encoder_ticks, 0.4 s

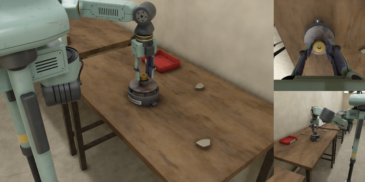R joints -75 111 73 127 63 90 -139, 578 35 874, 0 0 -100, 100 -10 0, 43. Torso joints 547. Base. Camera 6 -694 1404, 50 67 -55, 81 -59 0
1195,3314,2884,3491,2768,3069,464,43,547,0,0,2048

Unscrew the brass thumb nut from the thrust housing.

1211,3267,2860,3491,2789,3116,734,43,547,0,0,2048
